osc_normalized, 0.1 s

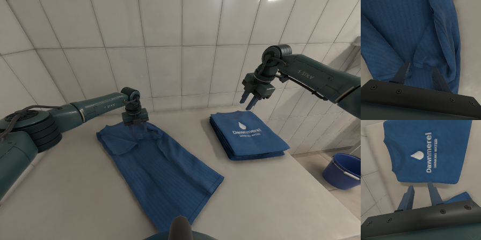R 618 -287 1024, 24 8 -97, -92 -30 -25, 34. L 623 214 862, 8 3 -100, 40 -91 0, 54. Base. Head 0 36. Camera 117 0 1302, 81 0 -59, 0 -100 0

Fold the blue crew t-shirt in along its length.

[0.000, 0.000, 0.000, 0.000, 0.000, 0.000, 0.37, 0.003, -0.002, -0.036, 0.000, 0.000, 0.000, 0.02, 0.000, 0.000, 0.000, 0.000, 0.000]
